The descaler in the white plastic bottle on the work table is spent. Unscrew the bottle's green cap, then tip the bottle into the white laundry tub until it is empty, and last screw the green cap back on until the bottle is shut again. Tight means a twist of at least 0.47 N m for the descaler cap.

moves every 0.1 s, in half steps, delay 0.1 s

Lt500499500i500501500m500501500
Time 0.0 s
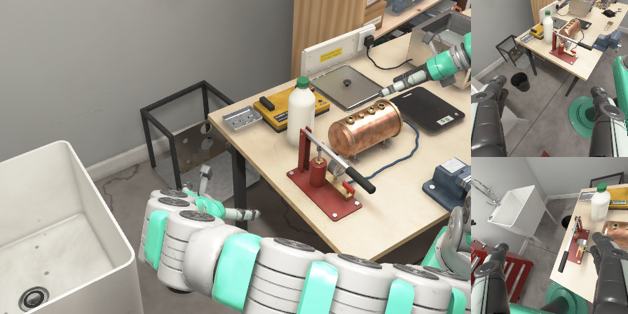C543 R587688504422560519549539578126t500425646i512574647m488574647e655622434 L485698424528563572592505460126t500575645i512426647m488426647e509633332

R498502506t500506500i500494500m500494500 L501504511501500498500t500495500i500505500m500505500
R494504513498500496500t500512500i500489500m500489500 L500508528503502497500i500505500m500505500
R488508521498500493500t500511500i500489500m500489500 L501516551505504494500t500495500i500505500m500505500
R482510527498500490500t500509499i500490499m500490499 L503522571506504492500t500496500i500504500m500504500
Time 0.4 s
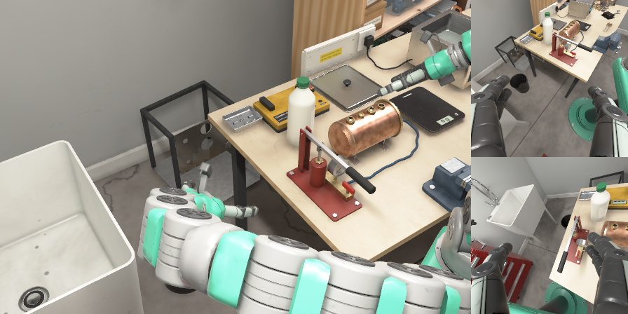C543 R587688506423561518549539578114t500434646i512565647m488565647e655622435 L485699428530562573591504459122t500570646i512431647m488431647e507634334

R479514537498500487500t500507500i500489500m500489500 L503528592509504492500t500496500i500503500m500503500
R474516546497500485500t500506500i500489500m500489500 L504532610511506491500t500490503i500508502m500508502
R470520554497502482500t500506500i500488500m500488500 L505538622512506489500t500500499i500501500m500501500
R467524561497502482500t500506500i500489500m500489500 L503538626512506489500t500495501i500505501m500505501
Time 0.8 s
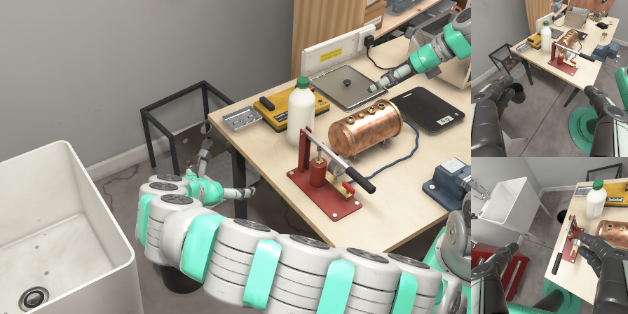C543 R582691514429569516553536577092t500443646i512552647m488552647e649618445 L486705448537555575589500455109t500563647i512437648m488437648e497641346

R463526568497502479500t500507500i500496500m500496500 L505540627511506491500t500484502i500513502m500513502
R461526574495502478500t500508500i500495500m500495500 L508540627511504491500t500503499i500498499m500498499
R458528574495502478500t500509500i500496500m500496500 L507540629511504491500i500494498m500494498
R458526574495500478500t500498500i500499500m500499500 L509540628509504492500
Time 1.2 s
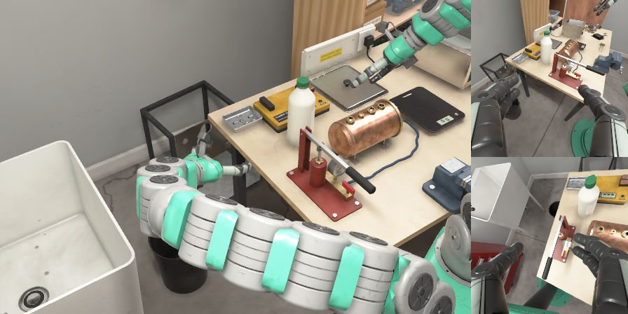C543 R576696526439578514557531576078t500450646i512545647m488545647e633615461 L487711471544548576587497451094t500555648i512444649m488444649e486652368

R459528573497500476500t500509499i500490499m500490499 L511538630511504493500t500504499
R461526574498502477500t500500499i500499500m500499500 L514538629511504493500
R460528576497502479500t500504500 L515540628511504493500
R461528574495502478500t500501500i500503500m500503500 L519542626510504495500
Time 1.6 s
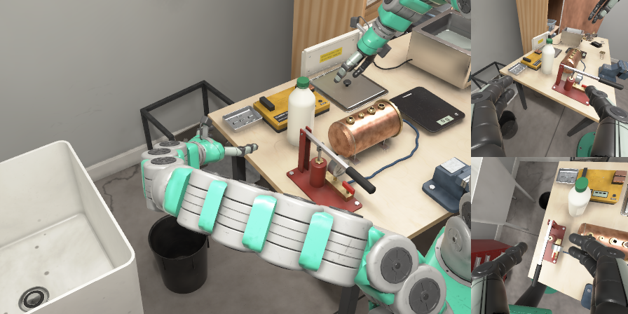C543 R566702543455589510562523575066t500456645i512539647m488539647e614617477 L489720500552539576584495446113t500566646i512435646m488435646e482664394

R461528574497502479500 L520542622510504495500
R463526568497500482500 L522540616511504496500
R464526567496500481500 L529540611511504496500e528566613
R463526571497502479500 L536544612511504496500e519558611
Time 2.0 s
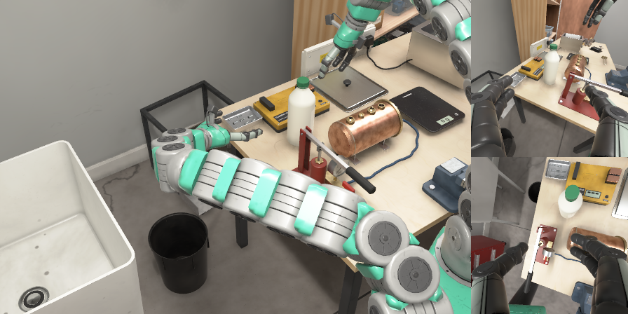C543 R559708556469595507565516574066t500457645i512541646m488541646e598623493 L493727522556533576581495442114t500566646i512435646m488435646e486679421

R461526571497500479500 L540550610510504495500e512558607
R463526568497500482500 L548556601510506495500e520568598
R470524564496500483500 L553554592510506495500
R473520556498502487500 L558556580508506496500
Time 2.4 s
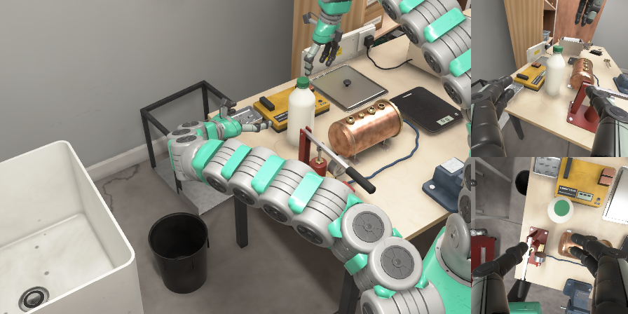C543 R552713570485599503567508574066t500457645i512541646m488541646e588633510 L502737544561527575578496438114t500566646i512435646m488435646e490692444

R477520549498502487500 L563556571510506498500
R479516543496500489500 L565554560511504496500
R481514541498500490500e485548564 L565556550508504496500
R486512535498500493500e481538550 L558548536505504497500
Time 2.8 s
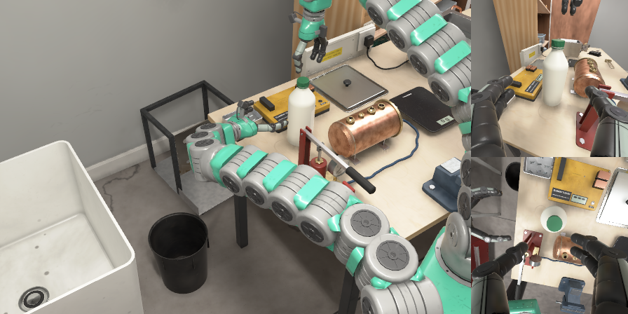C543 R546717581496600501567502574066t500457645i512541646m488541646e585646527 L516750560566520573574499433114t500566646i512435646m488435646e498709458

R489512525498500493500e480532536 L547540522505504497500
R496508517e491524523 L529522512
R496502507501502498500 L512510505
L504502501
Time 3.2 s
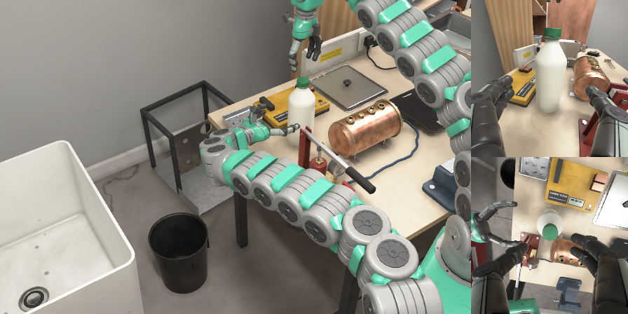C543 R543719585500600500568500574066t500457645i512541646m488541646e581653535 L524757565568517572573500431114t500566646i512435646m488435646e504718464

hold
hold
hold
R502506501500514500500t500503500i500497500m500497500e494492495 L511502509t500496500i500504500m500504500
R502512501500530500500t500505500i500495500m500495500e486486488 L522506521t500494500i500506500m500506500
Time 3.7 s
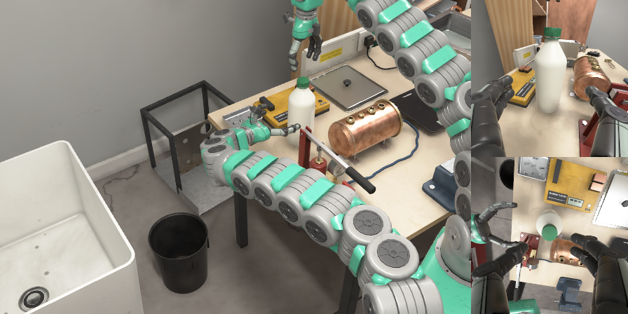C543 R544719585500600500568500573066t500457645i512541646m488541646e581653535 L524757565567517572573500432114t500566646i512435646m488435646e504718464

R500518497500550500500t500505500i500495500m500495500 L537510537
R498522499501564498500t500505500i500495500m500495500 L548512548i500504500m500504500
R501526498501572498500t500501500i500499500m500499500 L556514555t500499500
R498528499500574500500t500511498i500492499m500492499 L551512554t500498500
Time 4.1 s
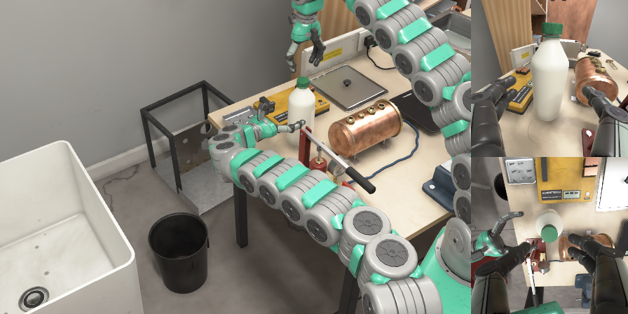C543 R544723585500600500588500548056t500463645i512536646m488536646e579651533 L532759571568517571572499431102t500560646i512441646m488441646e509722469

R500530497500574500500t500502500i500498500m500498500 L542510546t500496501i500506501m500506501
R501530498500576500500t500508499i500493499m500493499 L531508537t500500499i500501500m500501500
R500530500501574498500t500497501i500501501m500501501 L524506528t500500499i500499500m500499500
R500532500501570498500 L519504521
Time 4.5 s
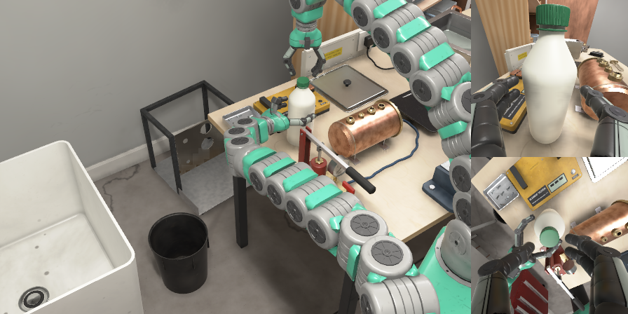C543 R544728585500600499600500496046t500468645i512532646m488532646e578651532 L541761581568518571572499431096t500558646i512445647m488445647e515729475

R498530499500556500500 L513502516
R501524498500538500500i500501500m500501500 L509502511
R500518500500520500500 L503502505
R499512502500508500500
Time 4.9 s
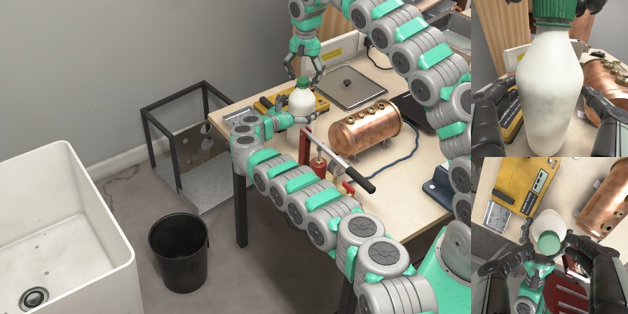C543 R544735585500600499590500457049t500466645i512532647m488532647e577653533 L544762584568517571573500431099t500558645i512443647m488443647e517732477

R499508502 L500500500
hold
R500500500
hold
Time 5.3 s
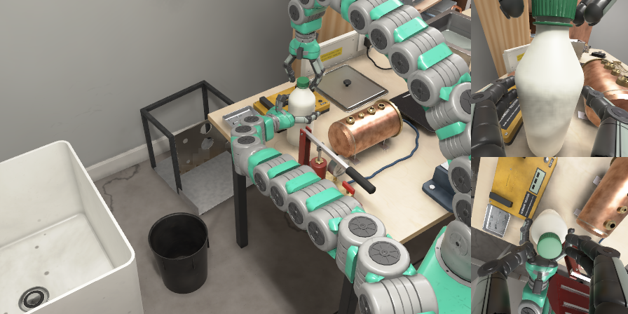C543 R544737585500600499589500454049t500466646i512533647m488533647e576653533 L544762585568517572573500431099t500558645i512443647m488443647e517732477

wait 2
R502500501t500505500i500495500m500495500 Lt500495500i500505500m500505500
R502498504 L500498500
Rt500505500i500495500m500495500 Li500505500m500505500
Rt500505500i500495500m500495500 Lt500497500i500505500m500505500
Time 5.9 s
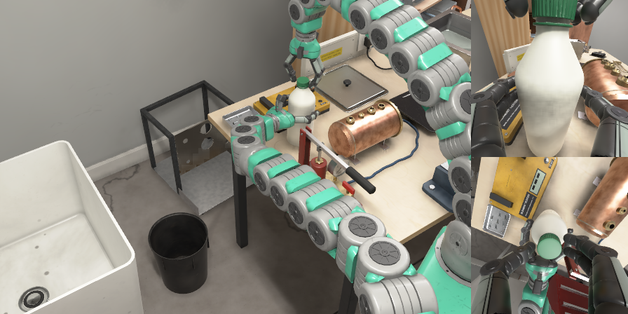C543 R544736585500600499589500454042t500470646i512529647m488529647e577653533 L544761585567517572573500432091t500554645i512447647m488447647e517731477

Rt500505500i500495500m500495500 Li500505500m500505500
Rt500505500i500495500m500495500 Lt500498500i500505500m500505500
Rt500501500i500495500m500495500 Lt500497500i500501500m500505500
Ri500495500m500499500 Lt500496500m500500501
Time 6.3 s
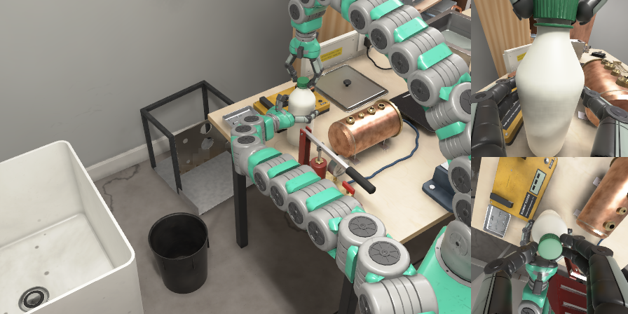C543 R544736585500600499589500454032t500474646i512523647m488524647e577653533 L544761585567517572573500432084t500552645i512451646m488451646e517731477

Ri500494500 L502500501m500499500
Rt500509497i500495498m500493498 Lt500496500
Rt500523491i500485494m500482494 L500500500
Rt500530487i500479491m500477491 Lt500497501
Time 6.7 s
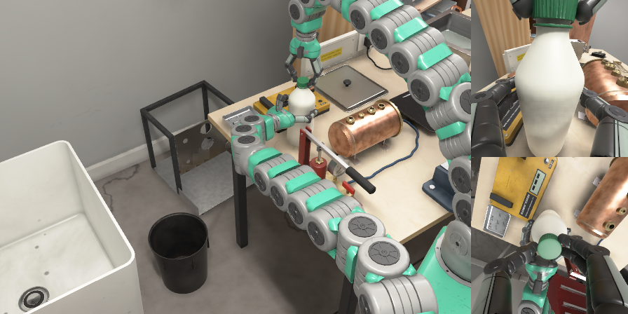C543 R544736585500600499589500454030t500475645i512521647m488523647e577653533 L544761585568517572573500432081t500548645i512450646m488450647e517732477

Lt500487500i500512500m500512500
Lt500471495i500525498m500525498
Rm500477491 Lt500458489i500535495m500535495
Lm500533495
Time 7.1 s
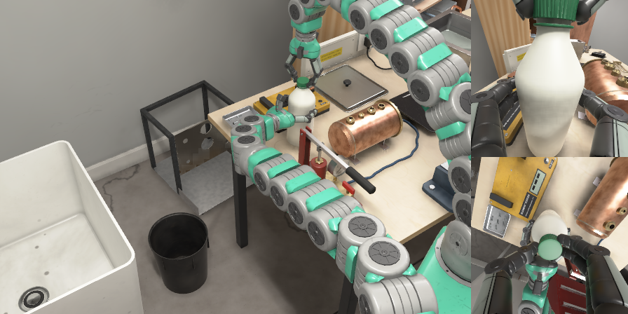C543 R544736585500600499589500454027t500476645i512519646m488522646e577654533 L544761585568517572573500431077t500546645i512452647m488452646e517731477

Lt500457487i500536493m500536494
hold
hold
R500502500502496501500 L500504500
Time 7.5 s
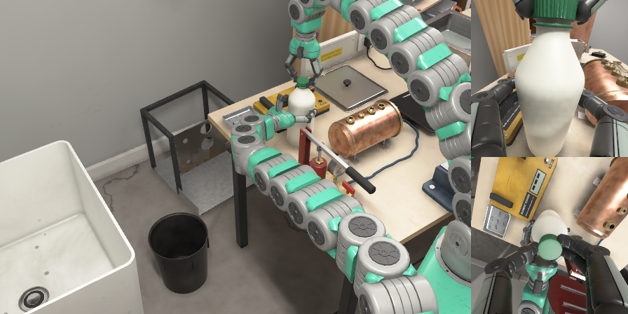C543 R544736585500600499589500454027t500476645i512519646m488522646e577654533 L544761585567517572573500432076t500545645i512453647m488452646e517731477

R500504500502488501500 L500506500
R500502500500484500500
R501502498500482500500t500531486i500478491m500475490
R501502498500480500500t500534483i500475489m500472489
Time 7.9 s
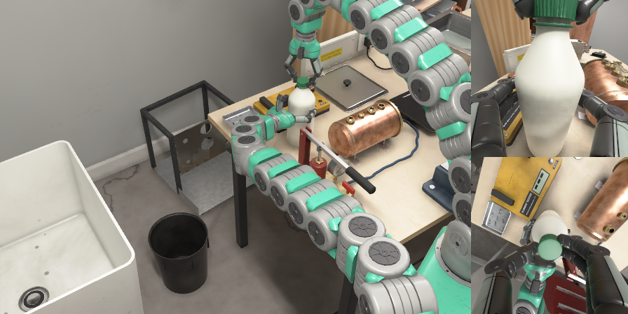C543 R544736586500600500592500461027t500476645i512520646m488522646e577653533 L544762585567517572573500432075t500545645i512453647m488452646e517731477

R500502500500478500500t500537480i500472487m500470487 L498506499
R500502500500478500500
R502502501500478500500
R502502501500478500500
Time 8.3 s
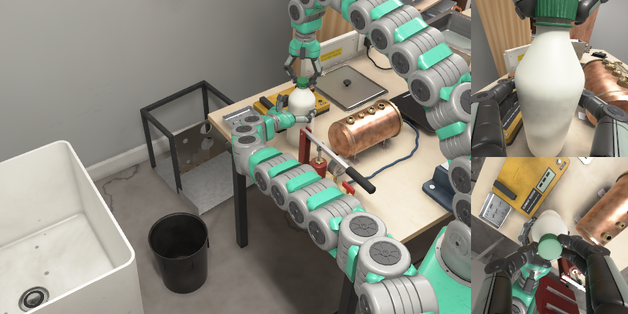C543 R544736585500600500596500473027t500477645i512520646m488521646e577653533 L544762585567517572574500432075t500545645i512453647m488452646e518731477

R502502501500478500500
R500502500500474500500
R500502500500470500500 L498506499
R502502501500464500500
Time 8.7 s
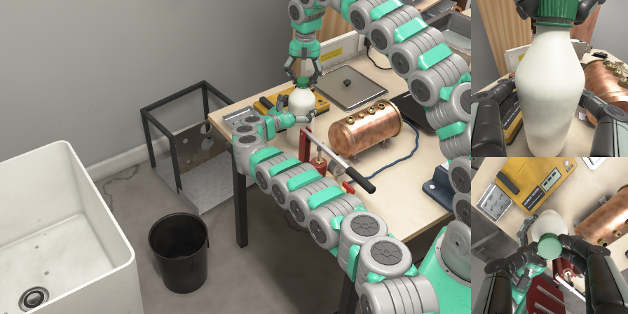C543 R544736585500600500599500487027t500476645i512520646m488520646e577653533 L544762585566517573574500433075t500545645i512453646m488452646e518730477

R500502503500458500500
R499502502500442500500
R500500500502422501500
R500500500502402501500
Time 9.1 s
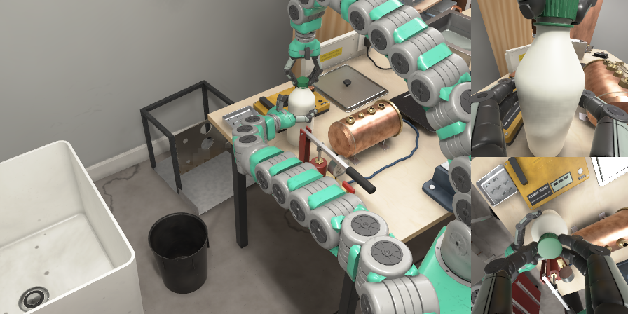C543 R544736585500600500598500519027t500476645i512520646m488520646e576654533 L544762585566517573574499433075t500545645i512453646m488452646e518730477

R501500498500386500500e506506500
R501500498500380500500t500534483i500473489m500475490
R503498500499380502500t500537480i500471487m500472488
R502498501499382502500 L498506499
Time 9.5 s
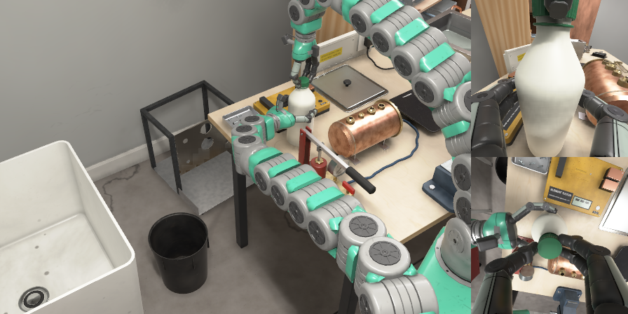C543 R544736585500600500556500583027t500476645i512520646m488520646e577654533 L544762585567517572573500432075t500545645i512453646m488452646e518731477

R502498501500382500500 L498506499500502500500
R500498500500382500500
R502498501500382500500
R502496501500382500500e510512506
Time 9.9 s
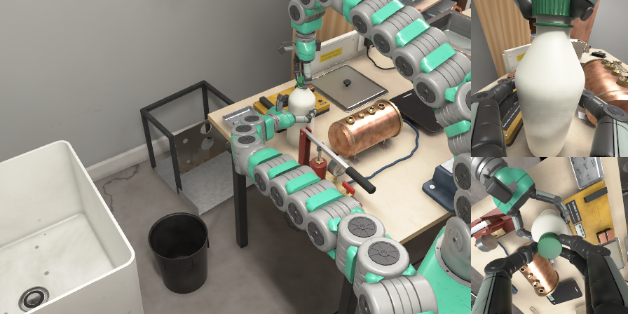C543 R544736585500600500475500597027t500477645i512520646m488520646e578654533 L544762585568517572573500431075t500545645i512453646m488452646e517732477

R502496501498382499500
R503496500498382499500
R502496501497380500500
R502496501499380502500
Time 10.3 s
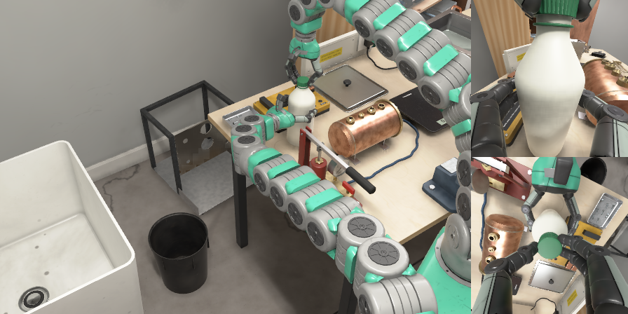C543 R544736585500600500411500546027t500477645i512520646m488521646e579657533 L544762585568517572573500431075t500545645i512453646m488452646e517732477

R502496501499384502500e527530520
R502496501500388500500e529538522
R502496501500394500500e521528518
R500496503500398500500e508510509 L498506499
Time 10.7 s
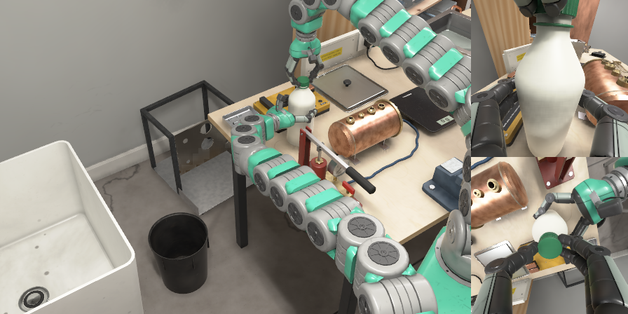C543 R544736585500600500406500467027t500477645i512520646m488521646e584662536 L544762585568517572573500431075t500545645i512453646m488452646e517732477

R502496501500398500500e503502505
R500496500500396500500e497496500
R500496500500398500500e499498502
R500496500500400500500e497498500
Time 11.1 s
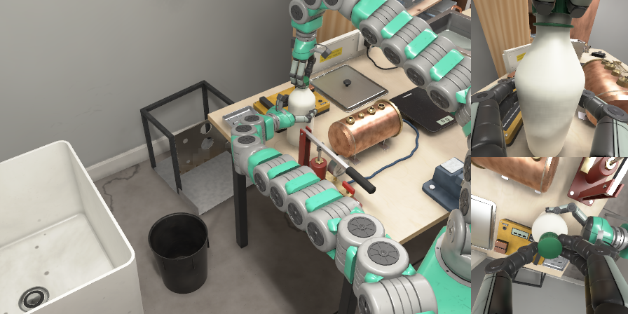C543 R544736585500600500444500417027t500477645i512520646m488521646e585664537 L544762585568517572573500431075t500545645i512453646m488452646e517732477

R502496501500412500500e491488495
R500494500501430498500e485478490
R500488500501460498500e489482491
R500480500
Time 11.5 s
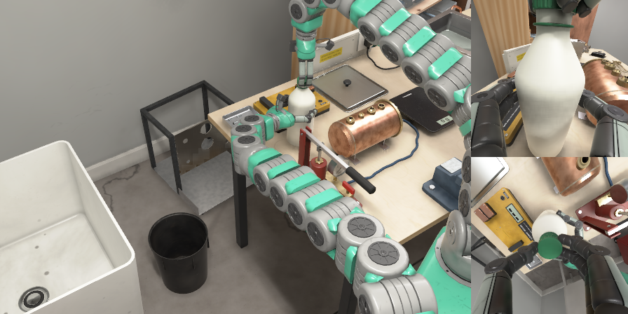C543 R544735585500600500507500400026t500477645i512520646m488521646e584662537 L544762585568517572573500431075t500545645i512453646m488452646e517732477

R500484500t500531485i500474489m500476490
Rt500526488i500478491m500480492
hold
hold
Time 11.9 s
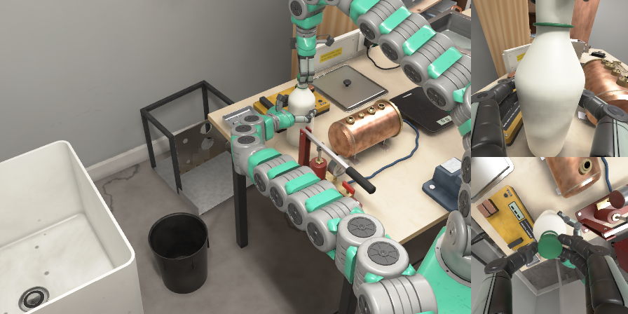C543 R544732585500600500509500400027t500477645i512521646m488521646e583660536 L544762585568517572573500431075t500545645i512453646m488452646e517732477

R499492502e497494500
R500482500e495484496
R501464498e494472492 L498502499
R502446494e493460486 L498498499
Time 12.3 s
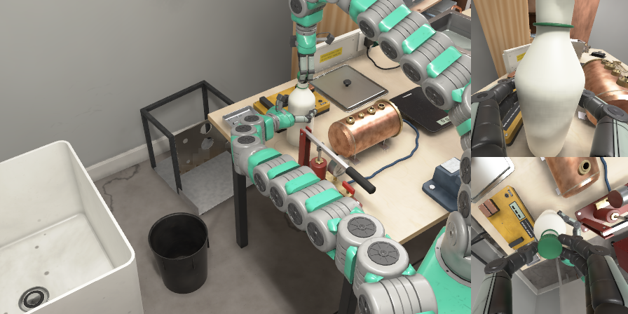C543 R544730585500600500509500400027t500477645i512521646m488521646e583659536 L544762585568517571573500431075t500545645i512453646m488452646e517732477

R509428486e497450482 L500494500
R512422479t500528487i500477490m500478491e504452480 L500486500
R511436481t500530486i500475489m500477490e504460483 L500470500
R508456488t500533484i500472488m500474489e499472489 L495454496
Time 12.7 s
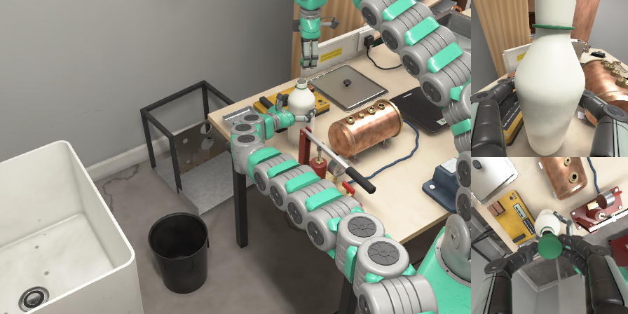C543 R546715582500600501509501400027t500477645i512521646m488521646e583649532 L544760585568518571573499431073t500544645i512455646m488453646e517731477

R504478493t500537481i500470486m500471487e497484495 L480442483502498501500
Rt500532485i500474489m500475490 L462434468502494501500
Rt500526489i500478491m500480492 L439446448500492500500
R500500500 L419456434500490500500
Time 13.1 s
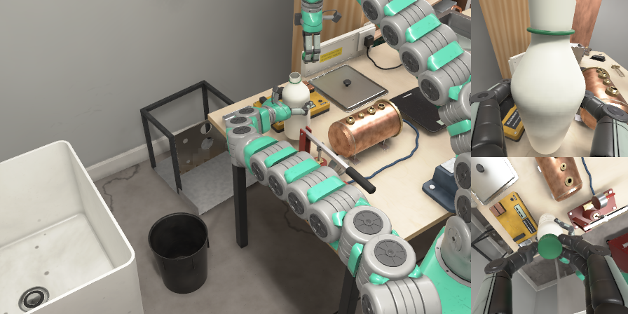C543 R546711581500600500509500400027t500477645i512521646m488521646e583645530 L540751581566517573574500433072t500543645i512455646m488453646e515719474

L412470428499490502500
L410468427499488502500
L408466430500486500500
L405468433500486500500
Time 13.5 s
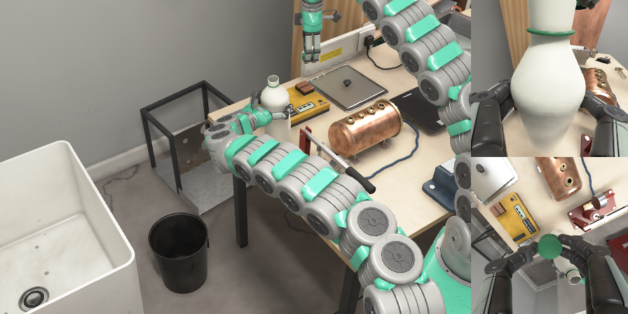C543 R547711581500600500509500400027t500477645i512521646m488521646e582645530 L521743566558517580581500441072t500543645i512455646m488453646e505703461

L404466434499486502500
L405466436499486502500
L402462436500484500500
L404464437498484499500
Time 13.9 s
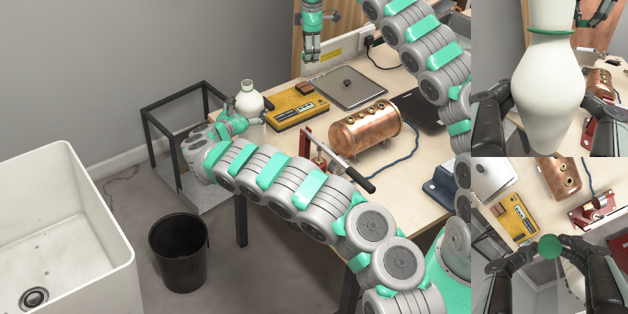C543 R547711581500600500509500400027t500477645i512521646m488521646e582645530 L501736553549517586587500451072t500543645i512455646m488453646e495694447

L404466437497484500500
L403464439499482502500
L404464440500482500500
L405470438500482497500
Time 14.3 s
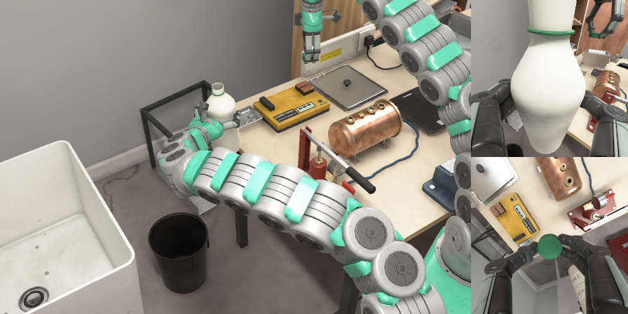C543 R546711581500600500509500400027t500477645i512521646m488521646e582645530 L481729540537518591593500462072t500543645i512455646m488453646e486687432

L404472437500482497500
L404472437501482496500
L403476439500482494500
L401480437499482492500
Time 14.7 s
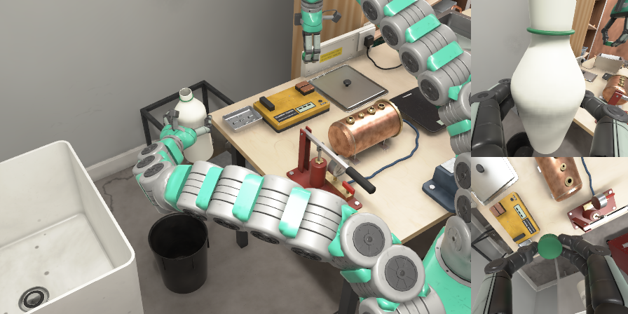C543 R546711581500600500509500400027t500477645i512521646m488521646e582645530 L460724527525517595597497475072t500543645i512455646m488453646e479683419

L401482437499480489500
L403484439499480489500
L401486437499480489500
L401488437499480489500
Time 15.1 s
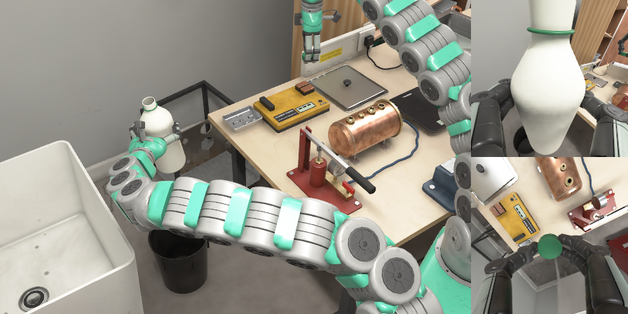C543 R546711581500600500509500400027t500477645i512521646m488521646e582645530 L440721514514516598599490488072t500543645i512455646m488453646e472683408

L401490437500480487500
L404492437500480484500
L404494437501478483500
L401494437501478483500
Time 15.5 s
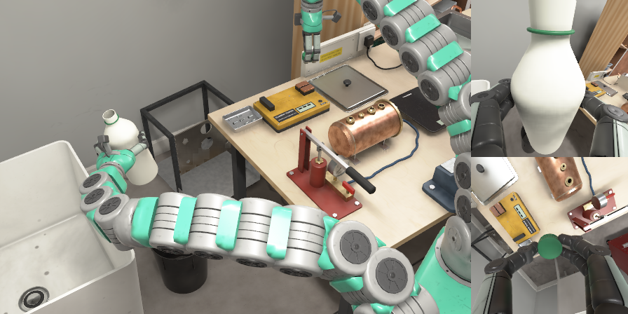C543 R546711581500600500509500400027t500477645i512521646m488521646e582645530 L422720503503516599598481500072t500543645i512455646m488453646e467684400

L401498437500478482500
L401500437500478482500
L404500440500478482500
L409498444500480482500
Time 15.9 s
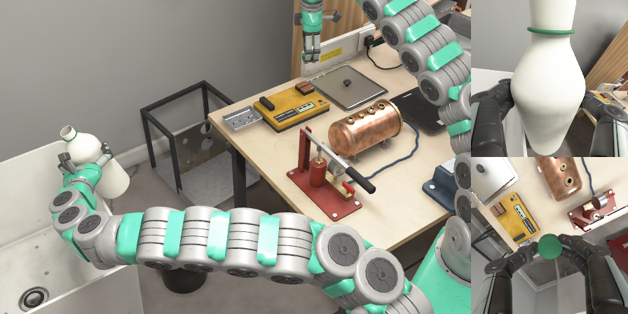C543 R546711581500600500509500400027t500477645i512521646m488521646e582645530 L398720488489516598593468516072t500543645i512455646m488453646e461687394

L427502454500484484500
L449504467502488488500
L476496485502492494500
hold
